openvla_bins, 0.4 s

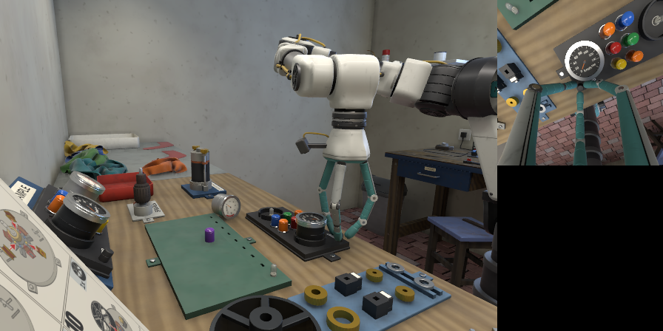R 179 130 582, -1 98 20, 50 -17 85, 16, tips 0 -14 199, 12 8 200, -13 8 200. Camera 1126, 1 -98 -20

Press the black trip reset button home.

128 122 127 128 128 128 25 128 128 128 128 128 128 128 128 128
